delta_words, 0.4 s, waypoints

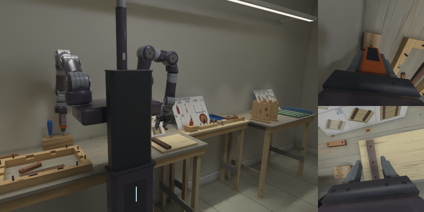R 16 446 1469, -25 90 36, 83 0 56, 55. L -669 425 1463, -2 100 3, 55 4 -83, 46. Base. Camera 1414, 0 20 98, 100 -2 0

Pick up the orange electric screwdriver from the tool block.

R right 1 down 1 near 1 tipaway 0 L right 10 up 60 tipaway 1 close 10 B500500500
